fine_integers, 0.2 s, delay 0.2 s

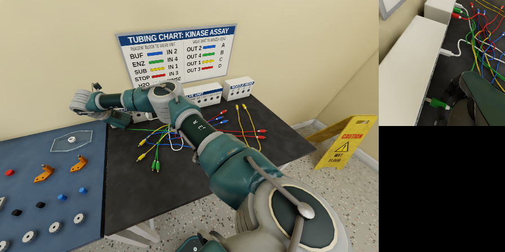R 694 -117 37, 40 7 -92, -46 -85 -26, 2, tips 18 35 106, 18 58 108, 6 45 62, -10 43 55, -22 42 50. Base. Head -41 46. Camera 116 -54 534, 52 -45 -72, -65 -76 0
69398,-11702,3678,-28107,7792,-5543,160,1782,3482,10645,1836,5772,10758,638,4512,6234,-993,4306,5532,-2179,4218,5047,0,0,0,-7072,8043

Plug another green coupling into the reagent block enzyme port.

69724,-11694,4128,-28111,7845,-5529,0,2029,4516,10103,2005,4824,10250,564,4514,6199,-1006,4299,5498,-2135,4219,5073,-7,7,0,-7071,8042
